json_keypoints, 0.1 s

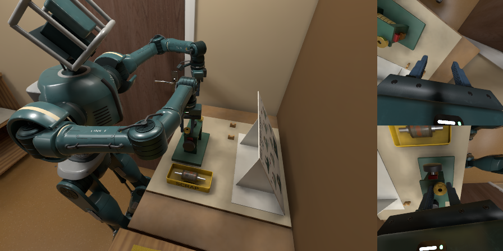R 406 78 170, 0 0 -100, -100 -9 0, 31. L 407 335 222, 1 0 -100, -26 97 0, 60. Base. Camera 512 -564 715, -12 77 -63, 99 17 2
{"right": {"points": [405.5, 78.2, 290.4, 431.0, 80.8, 170.5, 380.2, 76.1, 170.4]}, "left": {"points": [406.3, 334.7, 341.6, 396.6, 373.8, 221.7, 417.5, 296.7, 221.5]}, "base": [0.0, 0.0, 0.000]}

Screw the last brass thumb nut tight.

{"right": {"points": [405.6, 78.2, 290.5, 437.1, 88.6, 170.5, 374.2, 68.4, 170.5]}}
